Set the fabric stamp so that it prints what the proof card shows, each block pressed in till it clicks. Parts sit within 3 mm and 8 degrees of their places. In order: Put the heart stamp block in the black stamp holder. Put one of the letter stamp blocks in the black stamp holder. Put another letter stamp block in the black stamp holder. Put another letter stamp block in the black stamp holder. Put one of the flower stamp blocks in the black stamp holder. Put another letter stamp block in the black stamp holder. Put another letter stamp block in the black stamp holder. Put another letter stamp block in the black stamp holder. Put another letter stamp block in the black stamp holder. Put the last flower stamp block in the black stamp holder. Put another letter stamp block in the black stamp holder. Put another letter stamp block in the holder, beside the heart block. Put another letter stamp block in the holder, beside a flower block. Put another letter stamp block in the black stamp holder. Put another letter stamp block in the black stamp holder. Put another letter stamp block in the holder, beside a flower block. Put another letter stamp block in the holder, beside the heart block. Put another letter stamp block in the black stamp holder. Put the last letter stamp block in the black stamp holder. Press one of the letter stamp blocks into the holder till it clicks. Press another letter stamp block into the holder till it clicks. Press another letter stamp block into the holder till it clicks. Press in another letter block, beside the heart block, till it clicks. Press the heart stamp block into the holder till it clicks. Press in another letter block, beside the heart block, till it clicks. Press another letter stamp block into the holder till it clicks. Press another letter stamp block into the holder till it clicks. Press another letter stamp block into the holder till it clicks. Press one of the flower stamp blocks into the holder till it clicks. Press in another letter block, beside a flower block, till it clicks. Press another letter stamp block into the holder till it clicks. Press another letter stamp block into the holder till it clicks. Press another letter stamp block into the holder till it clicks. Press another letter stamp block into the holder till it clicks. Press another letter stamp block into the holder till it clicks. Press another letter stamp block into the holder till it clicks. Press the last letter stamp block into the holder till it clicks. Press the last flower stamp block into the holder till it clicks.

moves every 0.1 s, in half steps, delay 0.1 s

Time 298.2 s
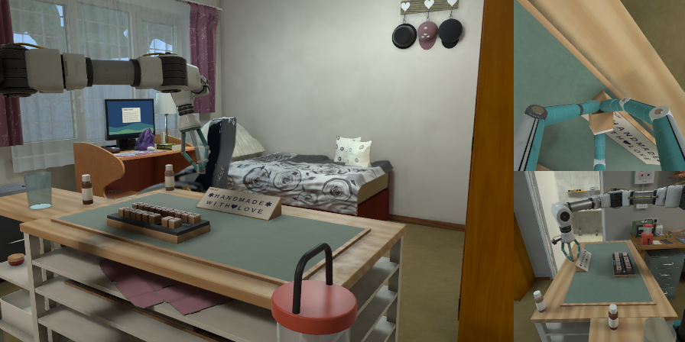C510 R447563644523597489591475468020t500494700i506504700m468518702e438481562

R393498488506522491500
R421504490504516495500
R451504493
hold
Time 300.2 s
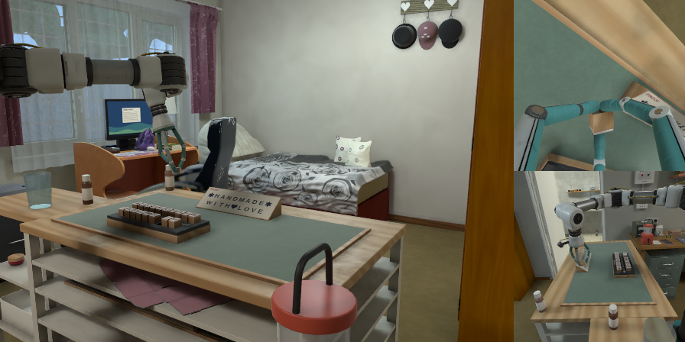C510 R430563640528595488582470450020t500494700i506504700m468518702e438480562

B496512437
B496512436
B496511443
B497508456
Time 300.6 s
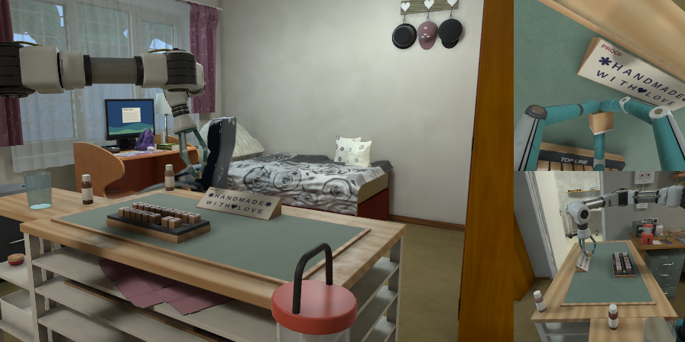C510 R453563614525596484572471437020t500494700i506504700m468518702e447480537

B498504474
B500501486
B499501482
B498503466
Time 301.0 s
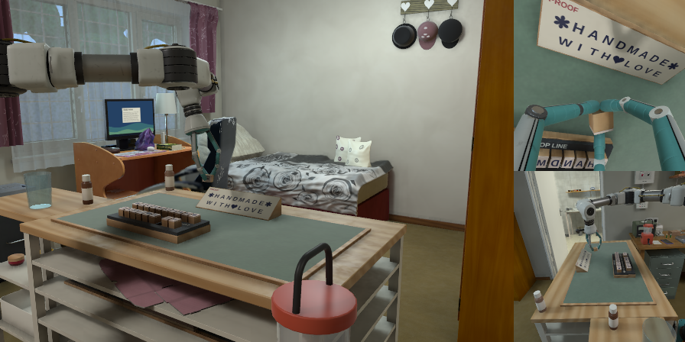C510 R463563599524596482566471431020t500494700i506504700m468518702e451480523

B497505449
B497507438
B497507436
B497507441
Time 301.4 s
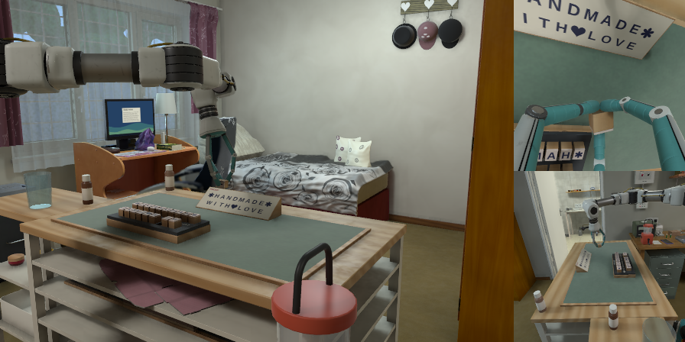C510 R478563577521595479557471423020t500494700i506504700m468518702e455480503

B497505452
B498503468
hold
hold
